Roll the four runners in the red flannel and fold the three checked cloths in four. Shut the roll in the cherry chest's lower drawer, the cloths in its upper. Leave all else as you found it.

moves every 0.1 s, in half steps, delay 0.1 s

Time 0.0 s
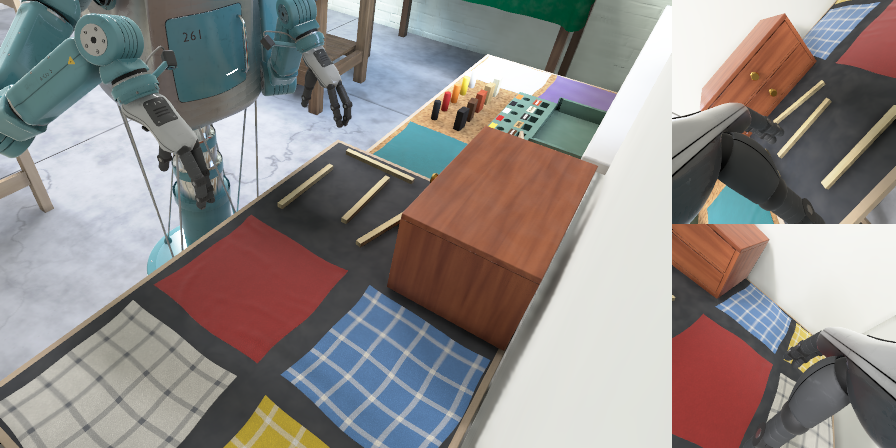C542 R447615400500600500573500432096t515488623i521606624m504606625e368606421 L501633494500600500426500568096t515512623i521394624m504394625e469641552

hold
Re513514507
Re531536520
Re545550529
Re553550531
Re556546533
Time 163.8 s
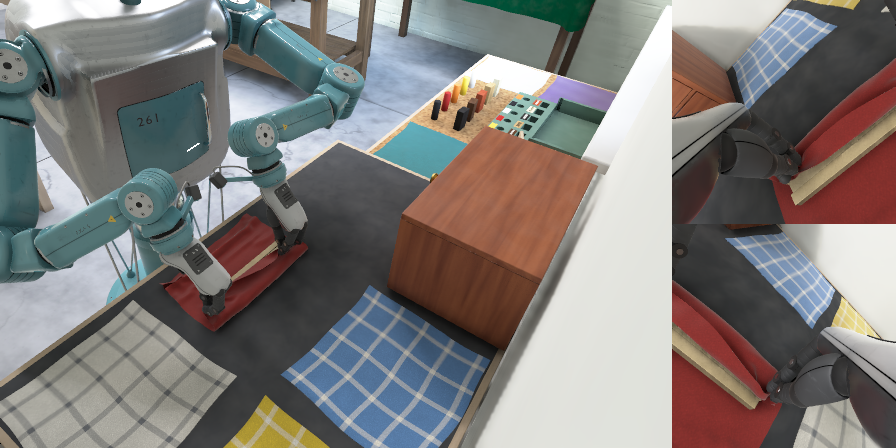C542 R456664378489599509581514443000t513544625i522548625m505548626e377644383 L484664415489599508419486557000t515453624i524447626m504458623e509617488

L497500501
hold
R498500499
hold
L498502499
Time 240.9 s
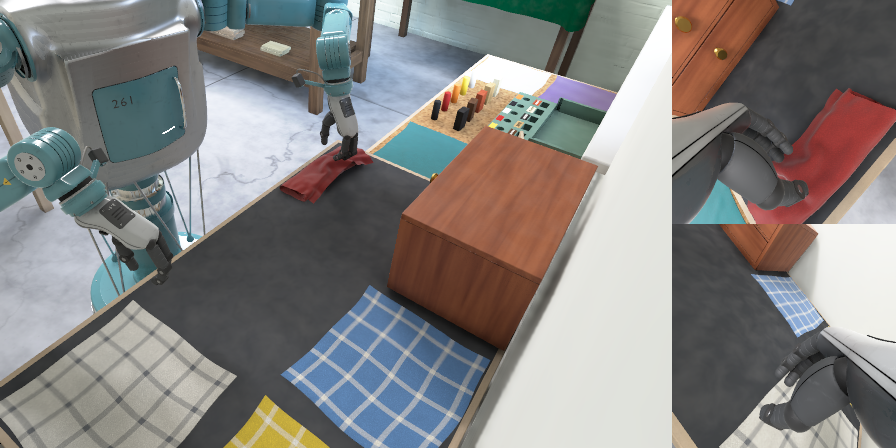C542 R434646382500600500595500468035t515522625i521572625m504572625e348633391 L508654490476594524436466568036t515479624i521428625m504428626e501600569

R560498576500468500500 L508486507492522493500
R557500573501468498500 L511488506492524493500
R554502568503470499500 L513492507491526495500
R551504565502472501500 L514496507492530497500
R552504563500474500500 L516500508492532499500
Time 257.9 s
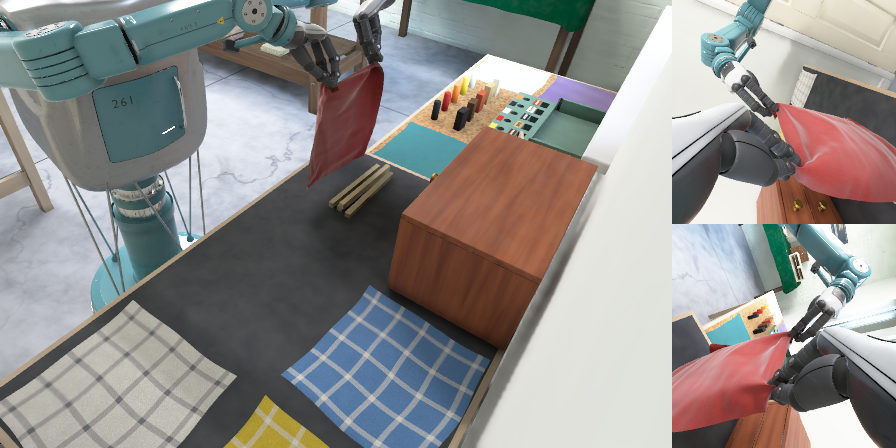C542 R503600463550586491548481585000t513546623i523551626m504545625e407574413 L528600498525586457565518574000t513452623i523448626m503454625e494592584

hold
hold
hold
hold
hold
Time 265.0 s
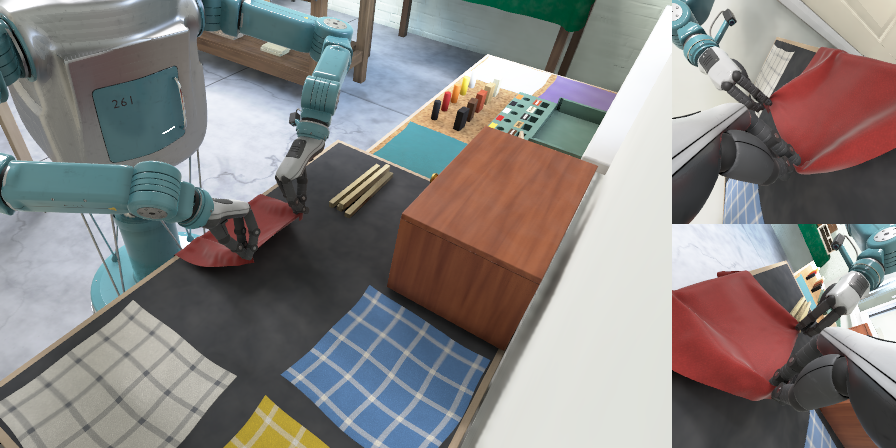C542 R469654398528595486557495582000t513546623i523551626m504545625e374604385 L493654432523595478559505581000t513450622i523447626m503454625e504607532

R540546470491502497500 L542548472500498489500e491510471
R540544470492502497500 L541546474499500491500
R537536473492502497500 L538536475500500494500
R532526475 L533526478
R524514481 L524514485501498496500
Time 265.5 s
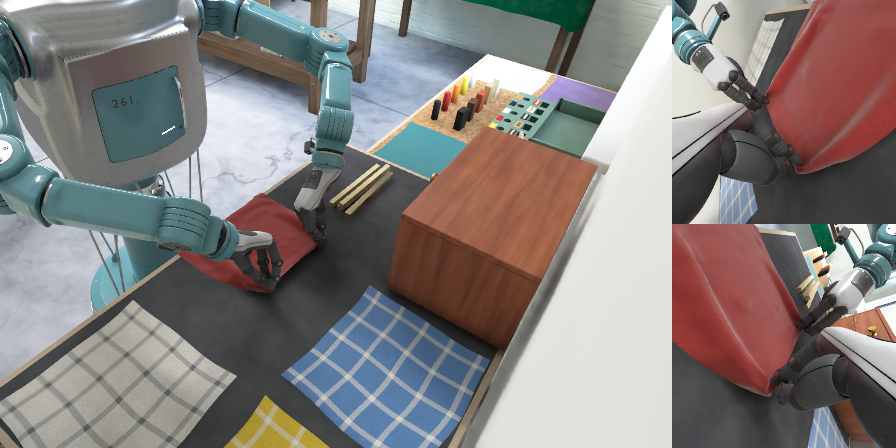C542 R480665391530593480558499582000t513546623i523551626m504545625e385610392 L504666424529593478558501581000t513450622i523447627m503454625e501611523

R515506488498500499500 L515506493
L510502497
R501502496
hold
L502502501500500500500
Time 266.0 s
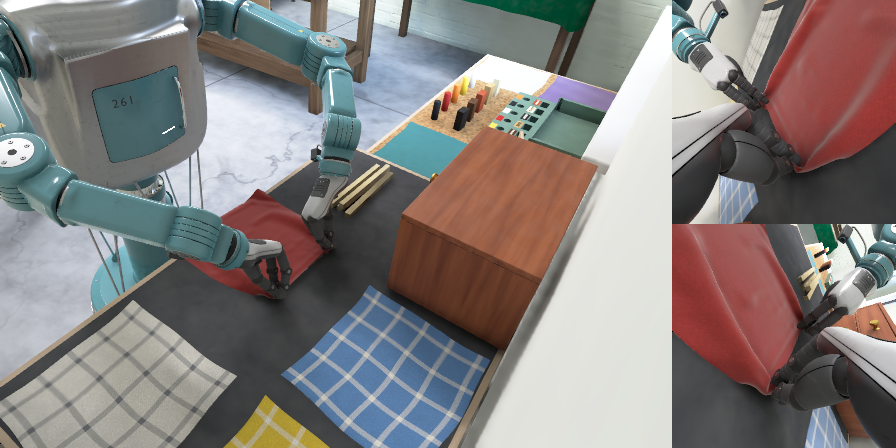C542 R483667388531593479558499582000t513546623i523551626m504545625e390611395 L507667422530593479558500582000t513449622i523447627m503454625e500612520

hold
hold
R498502495t507532481i495472485m502489493 L503502503t506472483
R496502492t505520489i497483492m501497497 L504502506t505484491i496519491m501504496
R496502492t503495498i498504498m499514501 L506502508t502510500i498498498m500488500
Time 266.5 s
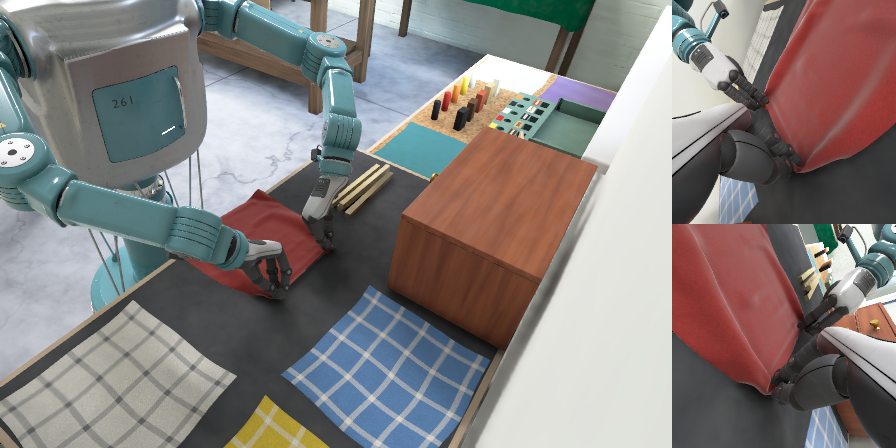C542 R483667388531593479558499582000t513546623i522552626m504546625e390611395 L507667422530593478558500582000t513449622i523447627m503454625e500613520

R494502492t503477502i500518500m499524502 L507502509t502526503i498487499m500476503
R494502492t503473503i501522500m500518501 L508504507t502531504i499482499m501478502
R498502495t501478502i501516499m501514500 L505502504t502531503i498483499m501484500
R498502495t500492500i500506499 L502502505t500512500i499492499
R498502495i500500499 L502502505t499502500i499498500m500498499
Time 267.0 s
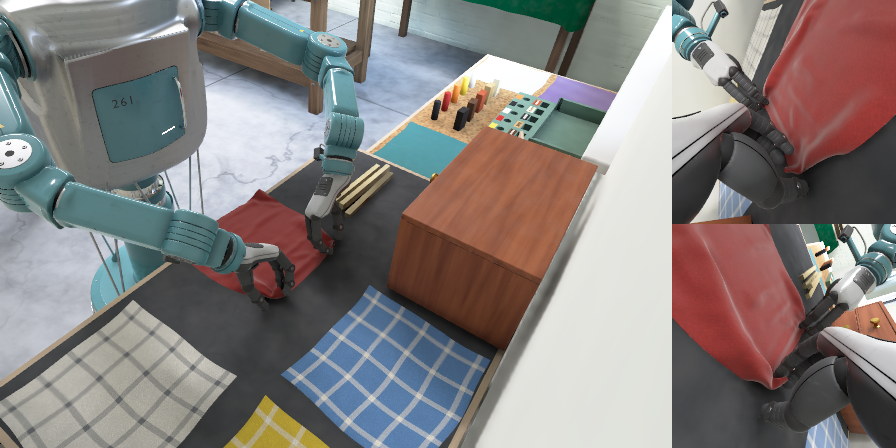C542 R482667386531593479558500582036t515521625i522573625m504570626e389611394 L509667424530593479558500582038t516481624i521427625m504429626e500613522

R498500495t500501500i500499500 L502500505t499497500
R497500497 L502500505i500501500
R496500494 L502500505
L503502503
hold
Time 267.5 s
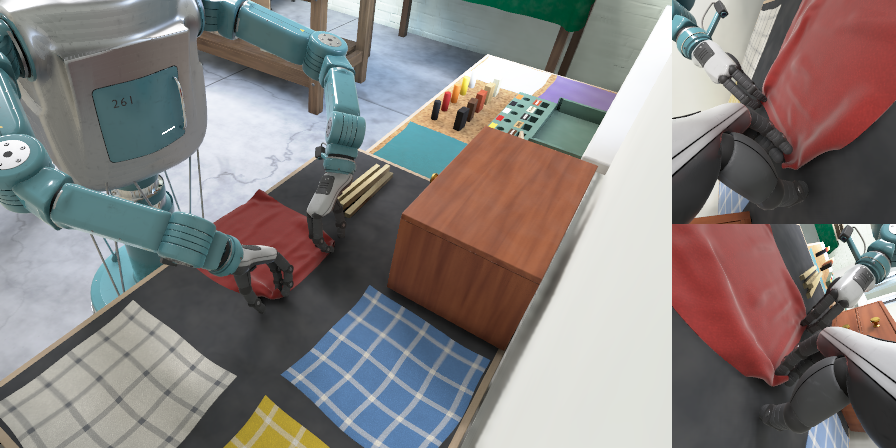C542 R481668385531593479558500582036t515521624i521573625m504572626e388612394 L509668425530593479558500582036t515479624i521428625m504428625e500613523

hold
hold
hold
Li501500501
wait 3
R497484501501504503500 L499486502502496501500t500497500i500503500m500502500
R497466501503508503500 L499468504503492503500t500495499i500505499m500501500
R493446502504512506500 L500446506504486508500t501484497i499512497m500505499
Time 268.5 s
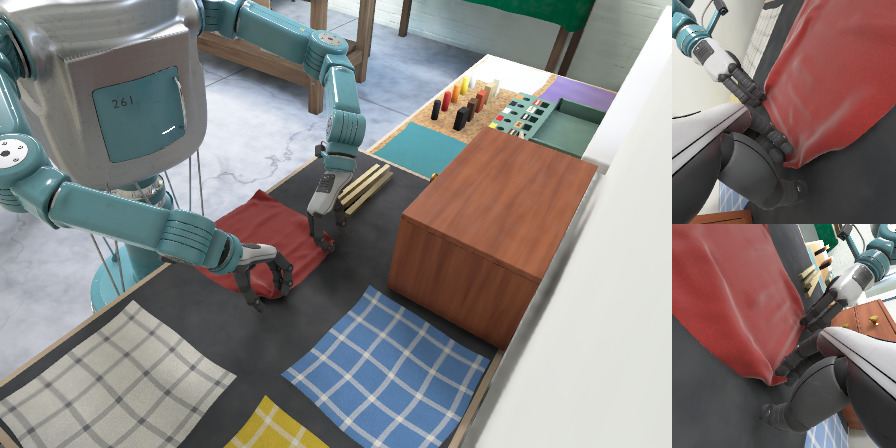C542 R481665385529593479559500580036t515521625i521573625m504572626e388611394 L509666425530593480556500583033t515478624i521430626m504429625e501612523

R489440502508518507500e483458481 L502438511505480510500t503473492i499518494m500509497
R481450500509522505500 L507446522505474510500t500500501i500500501m500501500
R474468501509524503500 L510466531503470510500t499513503i501490503
R470480500510526501500 L513480536501466509500m500496502
R468484499511526500500 L515484537502466507500e509480539
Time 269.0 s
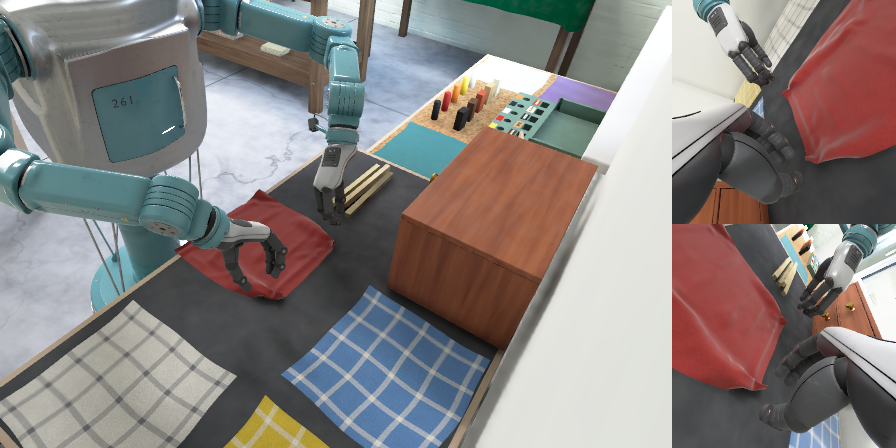C542 R476654386522596481573497568036t515521625i521573625m504572626e381603388 L511654431525596489536501593023t515471624i521434625m504432625e503605528

R468486501511524498500 L514486539502466507500i500498500e508480537
R468488501511524498500 L515486537501464509500
R468488501511526500500 L515488537501464509500
R468486499509526499500 L515486537501466509500
R468486499509524499500 L516486540502466507500
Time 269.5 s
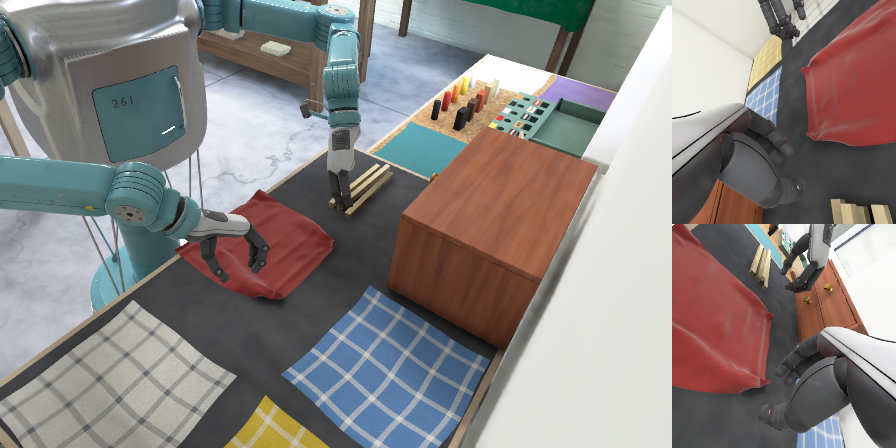C542 R467650386519597485587491548036t515521625i521573625m504572626e369600383 L515650442521598498505502600030t515476624i521431625m504431625e505601538

R468486499511524500500 L516486540502466507500
R468488501511526498500 L515488537499466508500
R465490503510528497500e456482493 L515490537499466508500
R464494504508530496500e460482494 L518496538500464506500
R466496507508530496500e457488495 L521500537498464506500
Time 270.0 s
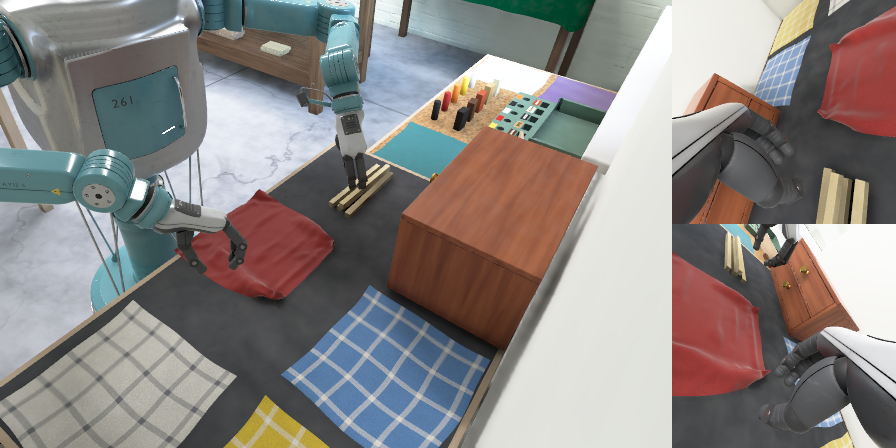C542 R458647386518598489596485525036t515521625i521573625m504572626e357596381 L519647452514599503473501596030t515476624i521431625m504431625e506600546

R465500509508532494500 L519506536497466508500
R463500508508532494500 L521506537495466507500
R462502510508532494500 L521506537496466505500
R464502511506532494500 L521508537496466505500e496496524
R465500509507534492500 L521508537496466505500
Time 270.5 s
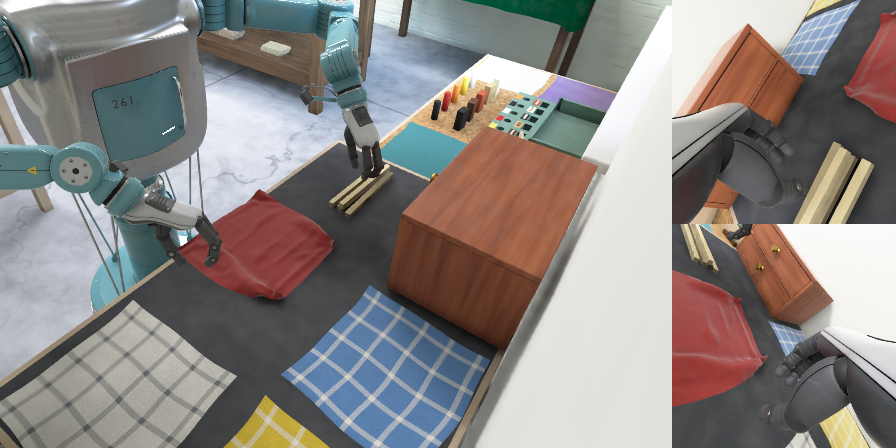C542 R449647389520597490598480495036t515521625i521573625m504572626e346596380 L524648462507600503444502583030t515476624i521431625m504431625e505600554

R465500509507534492500 L519506536496466505500
R465502509506532494500 L519508536498466506500
R467500510506528494500 L520506535498468506500
R475498506506522496500 L514504526498476506500
R483500505503516497500 L509502516499484502500
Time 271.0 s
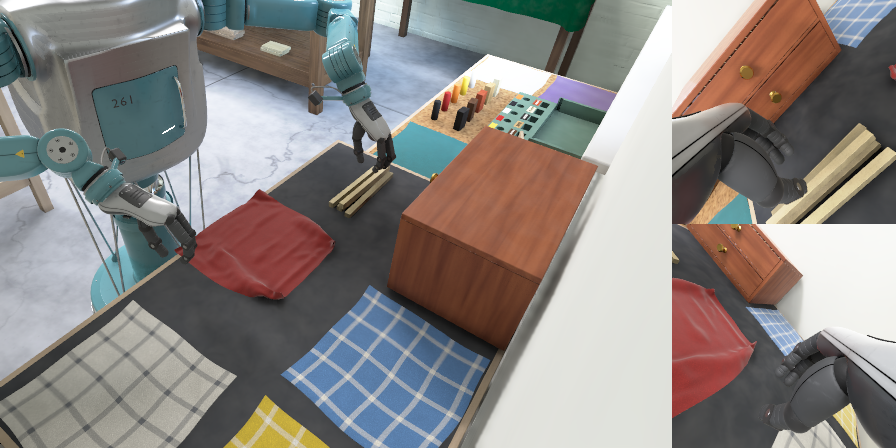C542 R440646391524597489591474467036t515521625i521573625m504572626e337600381 L529650472501600501421500562030t515476624i521431625m504431625e504600559

L506502508500492500500
R497500501
hold
R500500500
L498502499t500497500i500503500m500503500
L499508497t500495499i500504499m500502499
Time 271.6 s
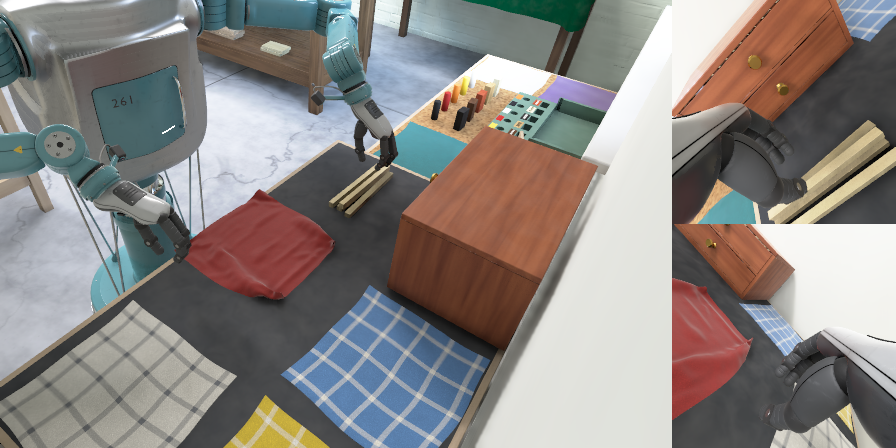C542 R438646391524596489589473462036t515521625i521573625m504572626e336600381 L530650473501600500418500558030t515476624i521431625m504431625e504601561

L497518497t501483496i499511497m500505498
L495532496500502500500t500497500i500502500m500501500
L495544496t501490497i500506498m500504499
L496544499t500508502i500495501m500499501
L498538499500502500500i500496501
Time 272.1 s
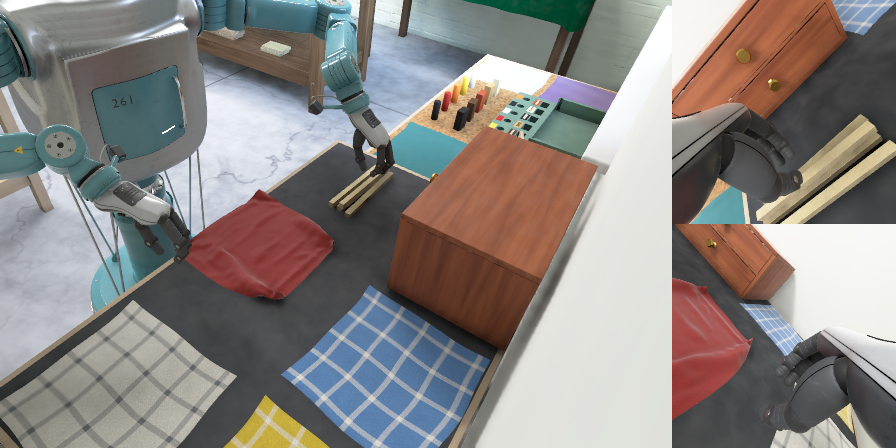C542 R438646391524596489589474462036t515521625i521573625m504572626e336600381 L529657472500600501419500559014t515466623i521438624m504435624e503603560

L498530499t499508502i500495502
L498526499
L498520499
L500514500
hold
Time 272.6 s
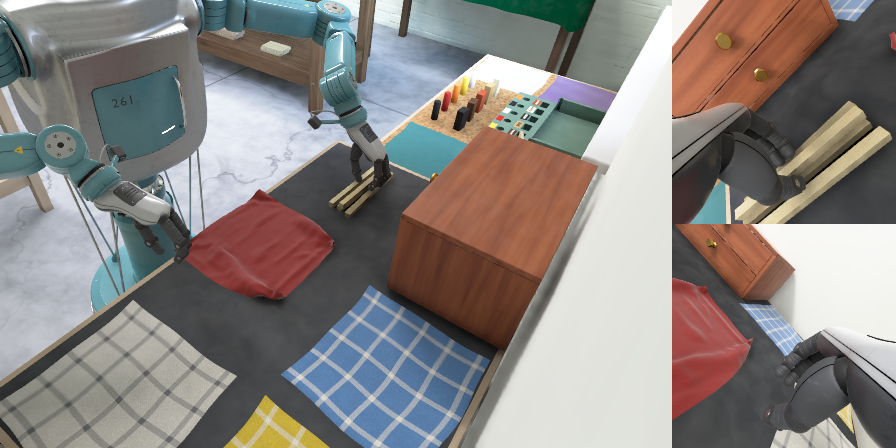C542 R438646391524596489589474462036t515521625i521573625m504572626e336600381 L528664472500600501419500559024t515472624i521434626m504434625e503606559

hold
hold
Lt500495500i500506500m500505500
hold
Li500506500m500505500
Lt500497500i500506499m500505500
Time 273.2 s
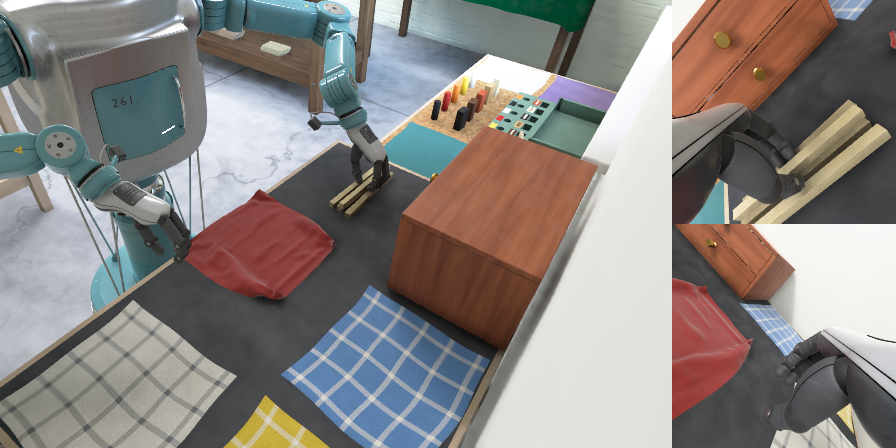C542 R438646392524596489589474462036t515521625i521573625m504572626e336600381 L528665472500600500420500559016t515469624i521438626m504438625e503607559

L500502500t500498500i500506499m500505500
Lt500503501i500501500m500505500
Lt500499500i500501500m500500499
Lt501494498i500504498m500501498
Lt501489496i499507497m500502498
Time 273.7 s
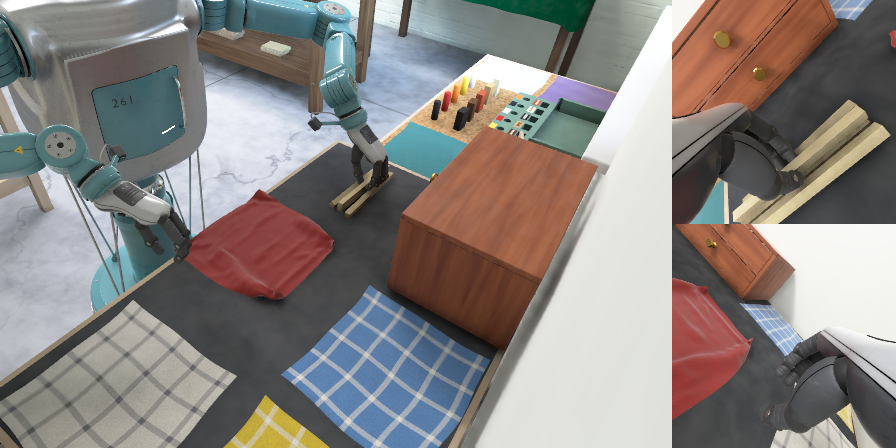C542 R438646391524596489589474462036t515521625i521573625m504572626e336600381 L528665472500600501419500559010t515467624i521442626m504442626e503607559

Lt501489496i499508497m501504499
hold
Lt501490497
hold
hold
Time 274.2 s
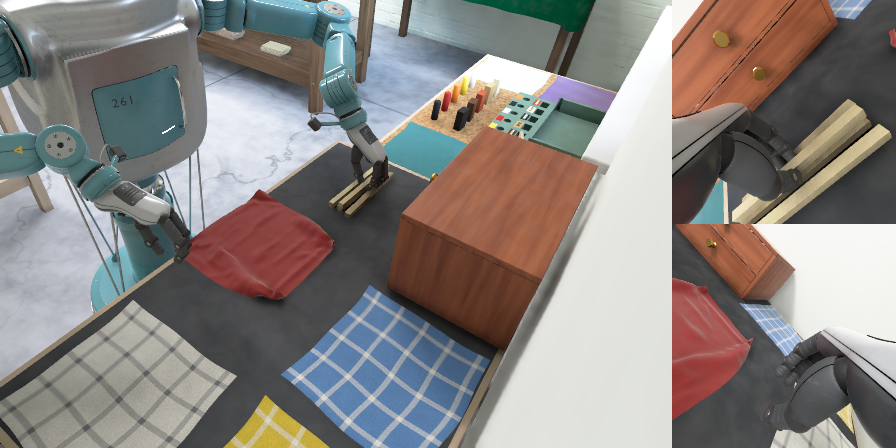C542 R438646391524596489589474462036t515521625i521573625m504572626e336600381 L528665472500600501420500559007t515465623i521443625m505442625e503607559

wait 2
L500496500
L497492501
L489490507e501488509
L480490514
L466494524
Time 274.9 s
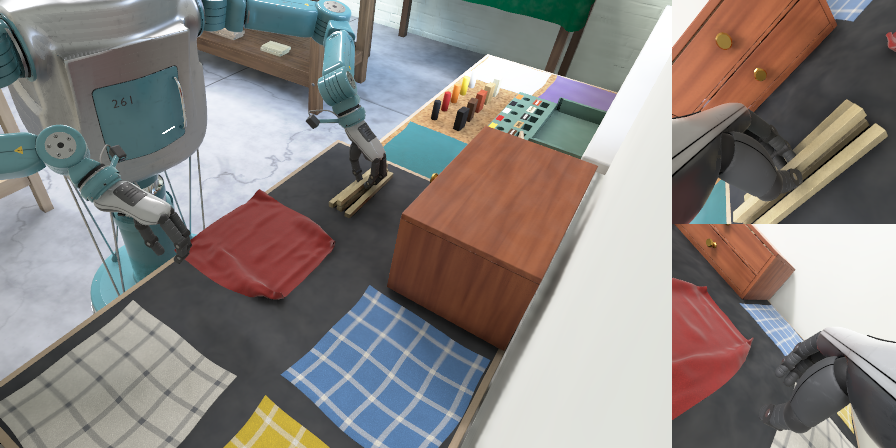C542 R438646392524596489589474462036t515521625i521573625m504572626e336600381 L527664473500600501419500559008t515465623i521443625m505442625e503606560

L457500531
L458506530
L467510522
L480516514
L491520507
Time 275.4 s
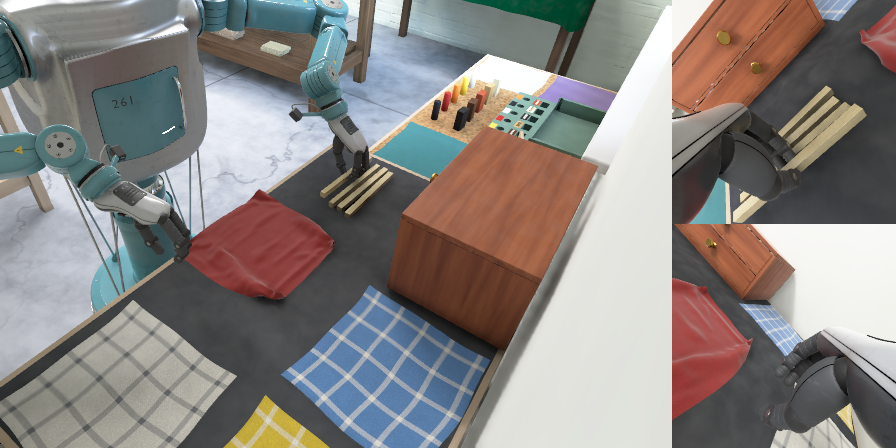C542 R438646391524596489589474462036t515521625i521573625m504572626e336601381 L517665480501600500420500559007t515465623i521443625m505442625e501605567

L497518503
L500512500
L500506500
hold
L500506500499500502500
hold
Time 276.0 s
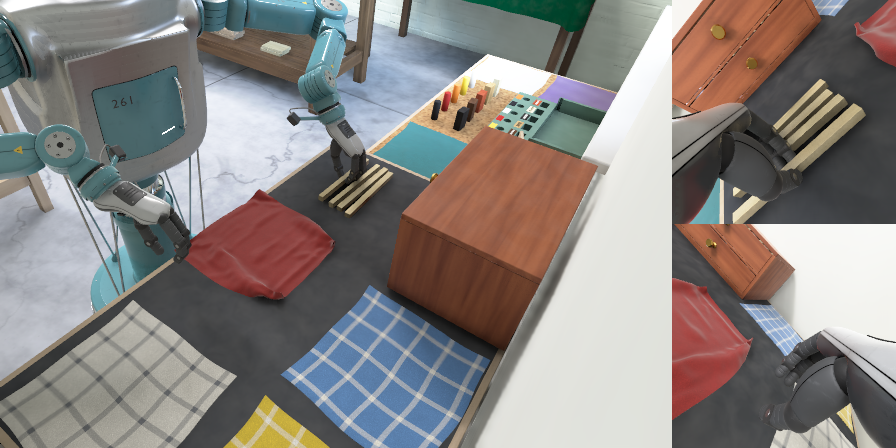C542 R438646392524596489589474462036t515521625i521573625m504572626e336601381 L517667480501600500419501559007t515465623i521443625m505443625e501606567

hold
L498504499t501492498i500505498m500502499
L497502501t500497500i500502500m500501500
Lt500501500i500499500m500499500
Li500499500m500499500
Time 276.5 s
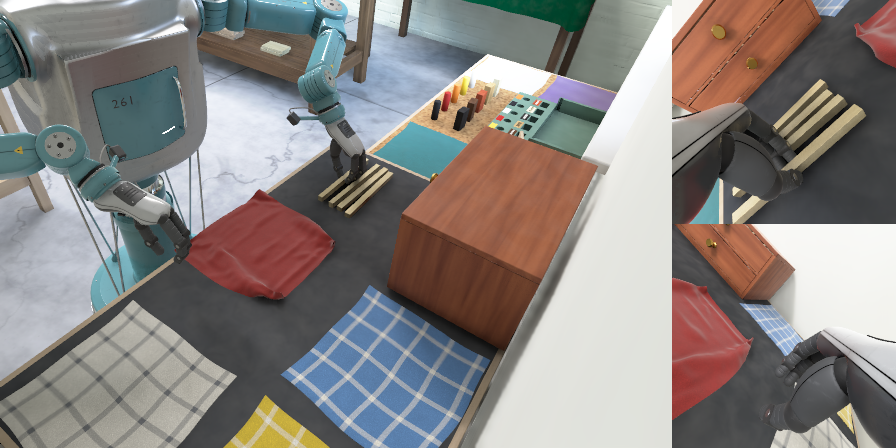C542 R438646392524596489589474462036t515521625i521573625m504572626e336601381 L516667481501600500419501559009t515466624i521442625m505443625e501606568

Lt500501500i500498500m500498500
Lt500501500i500499500
L500500500
hold
L500500500t500499499m500498500
L500494500
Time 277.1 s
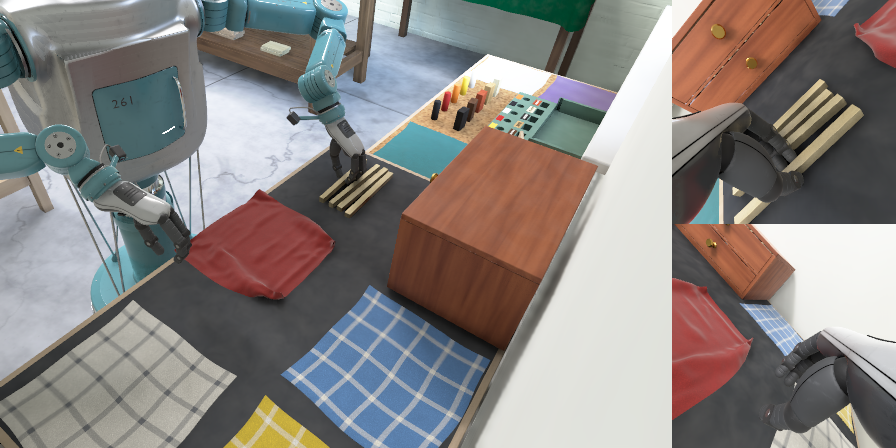C542 R438646392524596489589474462036t515521625i521573625m504572626e336601381 L516667481500600500419500559012t515468624i521441625m504441625e501606568

L501486498t500499500
L506480494t500499500
L514480490t500500501i500498500m500499501
L523484483t500501501m500498501
L529488478i500498500
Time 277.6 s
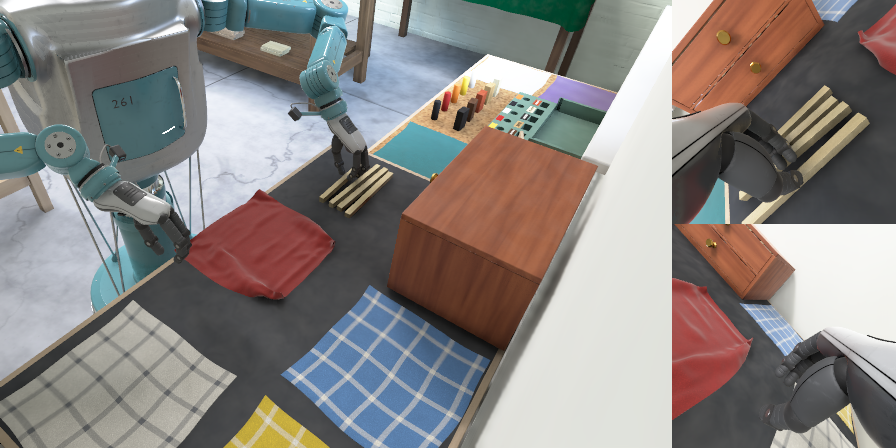C542 R438646391524596489589474462036t515521625i521573625m504572626e336601381 L518664479500600500419500559012t515467624i521440625m504439625e501605567

L524492481t500501500
L517496489i500499500
L508498494
hold
hold
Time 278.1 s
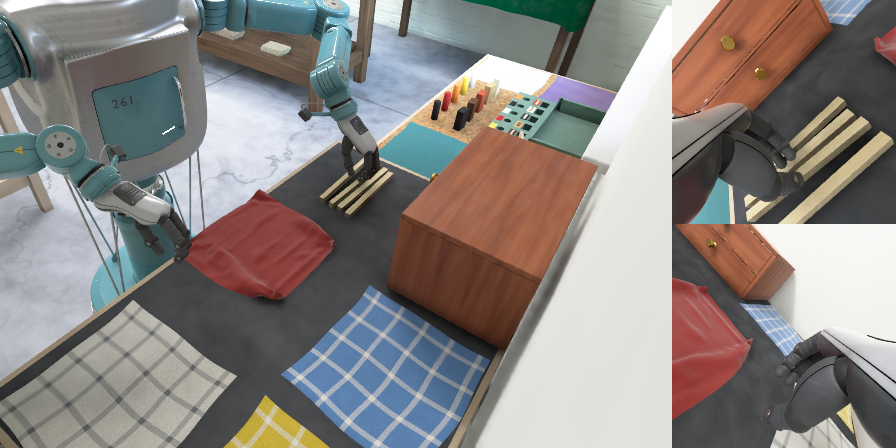C542 R438646391524596489589474462036t515521625i521573625m504572626e336601381 L523662476500600500419500559015t515468624i521438625m504438626e502605564

hold
L503502499t500506500i500494500m500494500
L506502496t500511500i500489500m500489500
L512504489t500510500
L517504487e503496484
L520504486500498500500
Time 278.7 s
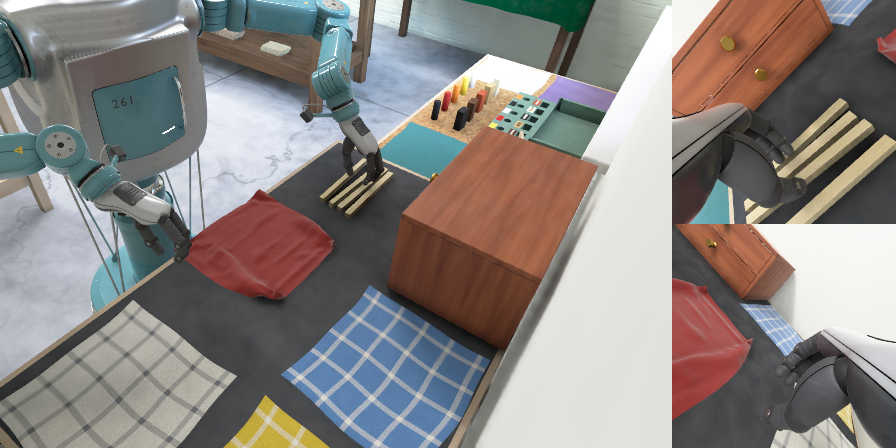C542 R438646392524596489589474462036t515521625i521573625m504572626e336601381 L524662475500600500419500559034t515477624i521429625m504429626e503605562

L520504486
L520506486
L518504485
L514502490
L509502493
